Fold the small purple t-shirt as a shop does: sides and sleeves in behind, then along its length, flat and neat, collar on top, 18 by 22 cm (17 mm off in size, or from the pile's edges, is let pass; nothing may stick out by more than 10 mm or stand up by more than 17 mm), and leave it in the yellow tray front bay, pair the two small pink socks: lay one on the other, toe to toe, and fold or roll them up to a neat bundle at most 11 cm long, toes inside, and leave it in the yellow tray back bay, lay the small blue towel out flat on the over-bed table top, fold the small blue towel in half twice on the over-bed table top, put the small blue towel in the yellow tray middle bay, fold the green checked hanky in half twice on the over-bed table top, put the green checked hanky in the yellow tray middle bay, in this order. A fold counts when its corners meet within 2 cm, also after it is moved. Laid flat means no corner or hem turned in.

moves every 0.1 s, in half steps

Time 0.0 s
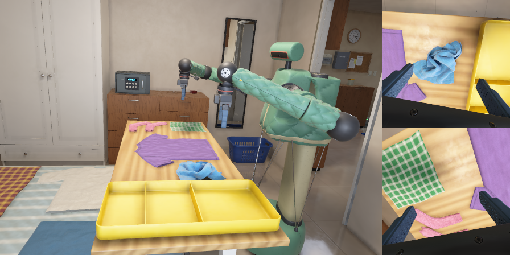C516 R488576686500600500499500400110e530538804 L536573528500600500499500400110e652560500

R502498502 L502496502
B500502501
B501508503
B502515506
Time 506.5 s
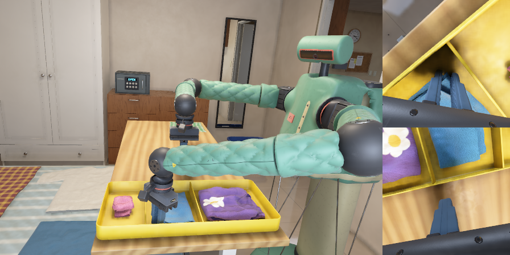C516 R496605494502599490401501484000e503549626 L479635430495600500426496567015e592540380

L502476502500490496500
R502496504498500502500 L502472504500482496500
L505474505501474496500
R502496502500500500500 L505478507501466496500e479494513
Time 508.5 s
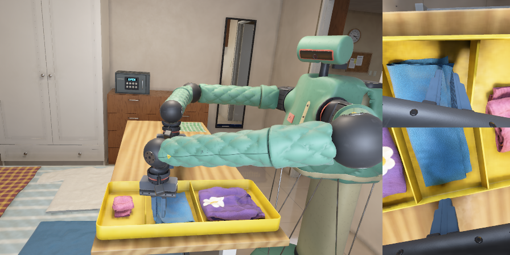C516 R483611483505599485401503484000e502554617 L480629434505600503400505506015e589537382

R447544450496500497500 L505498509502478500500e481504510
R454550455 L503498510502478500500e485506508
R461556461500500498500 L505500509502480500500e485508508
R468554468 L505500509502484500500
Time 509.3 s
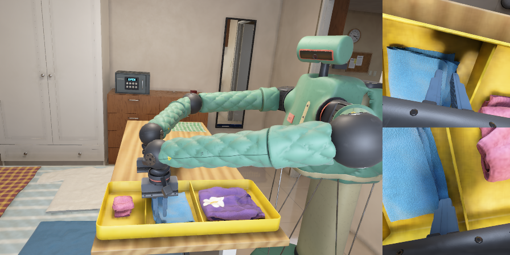C516 R470629470508598484401505484000e504566600 L481630436505600506401506485015e589536382

hold
hold
R502502500500500504500 L502504502
R501508496501500508500 L502510500
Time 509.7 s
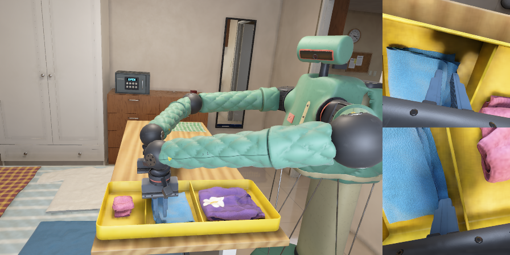C516 R470630470506599484401503484000e504566600 L481631436505600506401506485015e589537382

R503512494 L502512500
R503514496 L502510502
R502514500 L502508504
R502510502 L502506504500500500497
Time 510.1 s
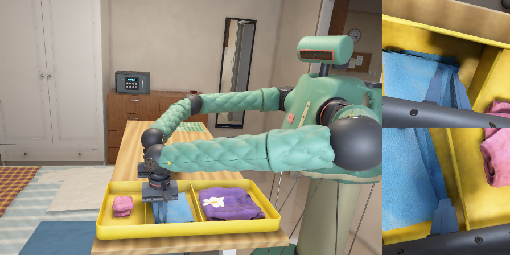C516 R470634469504599484401502484000e504567599 L481634436505600506401506485015e589538382

R502506502 L502504502500500500496
R502502502 L502502502500500500508
R502500502 L500500502
R502500502
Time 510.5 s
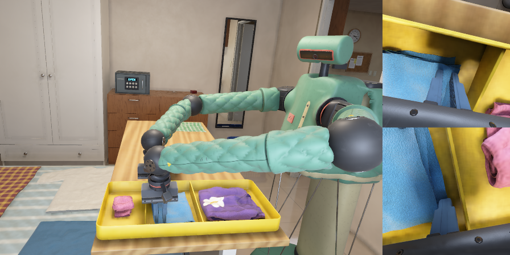C516 R470635469504599484401502484000e504568599 L481635436505600506401506485013e588539382

R502500502 L502500502
hold
hold
L502500502500500500494
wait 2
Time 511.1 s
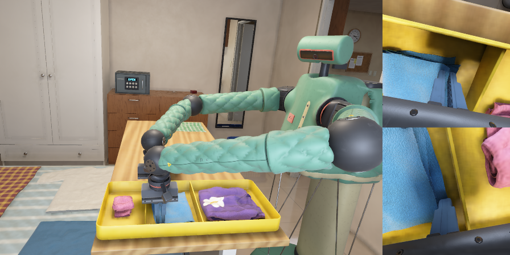C516 R470635468504599484401502484000e505568598 L481635436505600506401506485006e588539382

hold
L502500502500498500503
hold
L502500502500500500500
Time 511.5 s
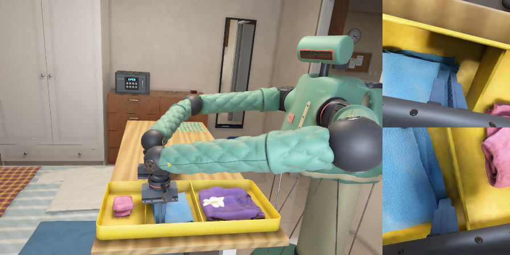C516 R470635468504599484401502484000e505568598 L481635436505600506401506484007e588539382

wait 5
L502498500
L504498498
L503500496
L503500496
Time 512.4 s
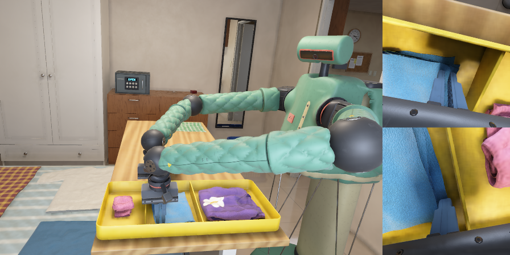C516 R470635468504599484401502484000e505568598 L481635435505600507401506484007e589539382

L503498494
L503500494
L503500494
hold
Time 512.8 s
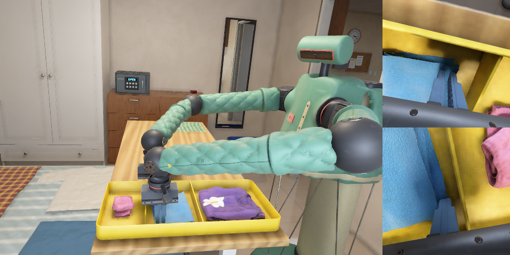C516 R470635468504599484401502484000e505568598 L482635434505600507401506484007e589539382

hold
hold
L504498498
hold
L502498498
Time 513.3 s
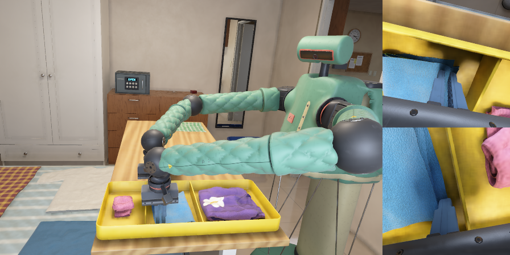C516 R470635468504599484401502484000e505568598 L482635434505600507401506484007e590539381

L501498496
L503498494
L503498494e487500508
L503498496e487502508
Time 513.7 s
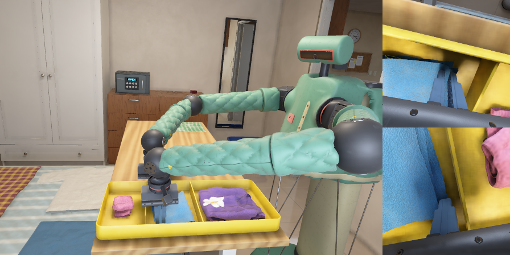C516 R470635468504599484401502484000e505568598 L482635432505600507401506484007e590539381

L504498498
L504500498
hold
hold
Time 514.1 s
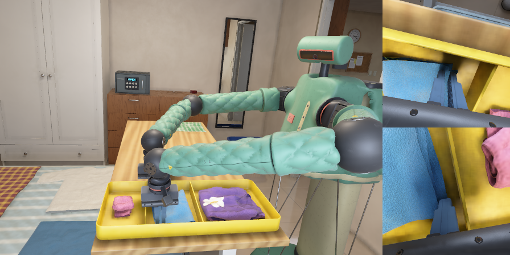C516 R470635468504599484401502484000e504568598 L482635432505600507401506484007e590539381

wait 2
L502496500
hold
L502492502
L502486502
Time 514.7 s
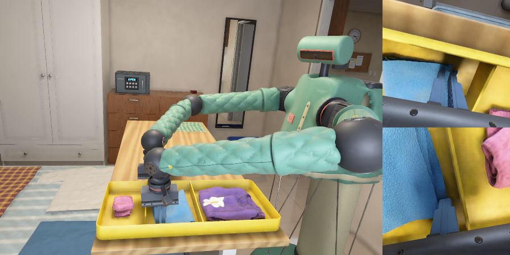C516 R470635468504599484401502484000e504568598 L482634432505600507401506484007e590539381

R502498504 L502478504
R502494504 L503472506498500502500
R502484504 L503468508497500504500
R505474507 L505468511495500505500
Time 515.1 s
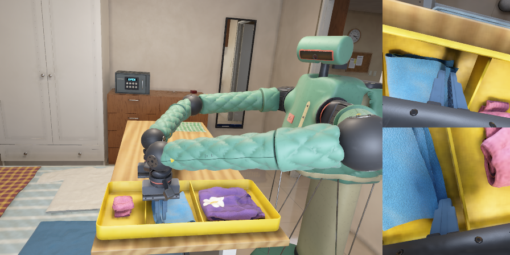C516 R470633469504599484401502484000e504567599 L482629432503600505401504484007e592537380

R512460513502500500500 L510470515494500503500
R518450518504500501500 L512474517494500503500
R525444523504500503500 L512480517495500505500e489490507
R532444528504500503500 L510484513
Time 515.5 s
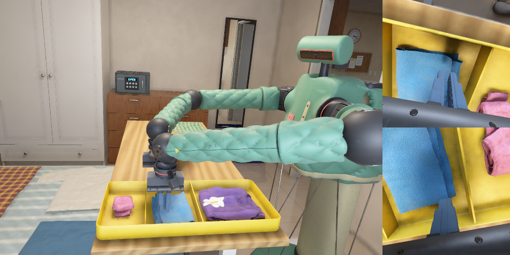C516 R474623473502599487401500484000e503561602 L484625435500600501401500484007e593534380

R534452528504500503500 L507488511498500502500
R527464525504500501500 L507494507
R516478516 L504494503
L502496502
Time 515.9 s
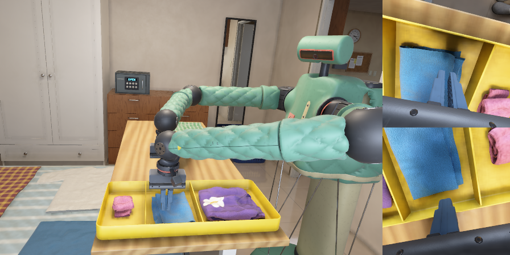C516 R479617477501599489401500484000e503556607 L485624436500600501401500484007e594533380

hold
hold
R504500500 L502496498498500500493
R503506496 L501498494
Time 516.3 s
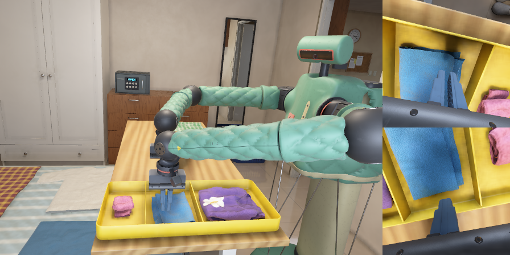C516 R479618476502599489401500484000e503556607 L485624436500600500401500484007e594533380

R503514490 L502502486498500500500
R502522486 L501508480
R504528483 L501512474498500498500
R502532484 L501514474496500499500
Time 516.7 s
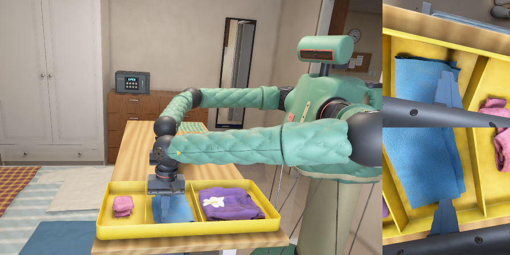C516 R479623472502599490401500484000e503559603 L485627430501600499401500484000e595534379

R502532486 L501514480
R503530490 L500514484498500500500
R503522494 L500510488498500500500
R502516498 L501506494
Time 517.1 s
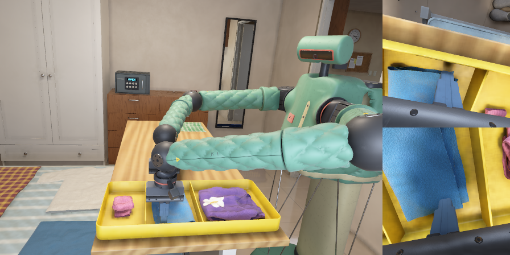C516 R479630470502599490401500484000e504563600 L485630427501600497401500484000e595536379

R502510500 L502504500
R502504502 L502502502e479504511
hold
hold
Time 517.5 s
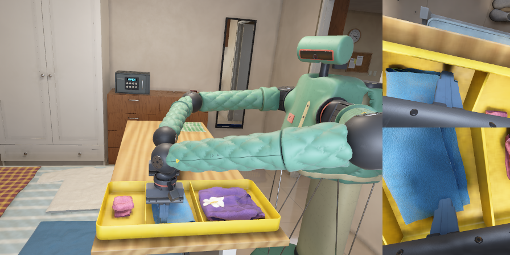C516 R479631470502599489401500484000e504564600 L485631427501600497401500484000e595535379

hold
hold
R500502502 L502502502
R500506502 L502506502
R502508502 L502510502
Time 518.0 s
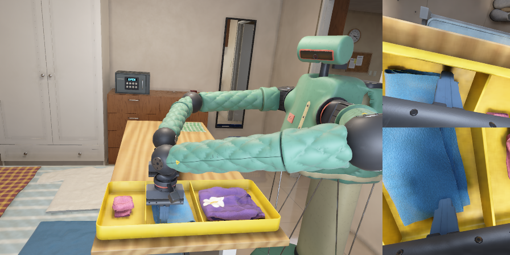C516 R479632470502599489401500484000e504564599 L485632426501600497401500484000e595536379

R502506502 L500510504
R502504504 L500508504
R502502504 L502504502
R502502502 L502504502
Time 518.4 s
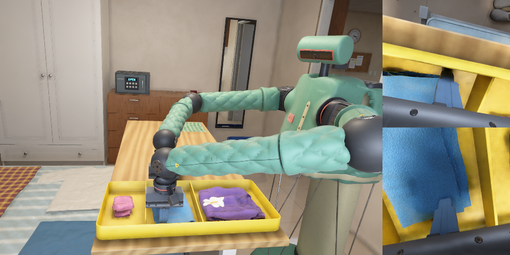C516 R479634470502599489401500484000e504565600 L485635427501600497401500484000e594537379

L502502502
R502500502 L502500502
L502500502
hold
R500498502
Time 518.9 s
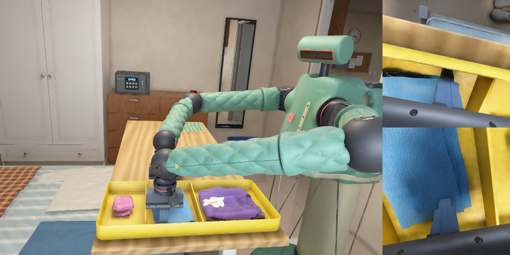C516 R479635470501599489401500484000e504566599 L484635427500600497401500484000e594537379

hold
R500498502 L500500502
R498498502 L496500500
L492500501
R496498500 L488500500
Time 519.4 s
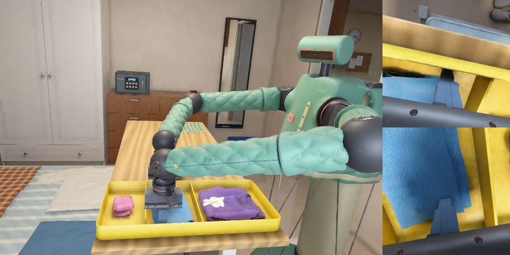C516 R479635470502599490401500484000e504566599 L483635427501600497401500484000e593538380

R494498501 L486500500
R494498501 L484500500
R494498501 L484500500
R494498501 L486500500
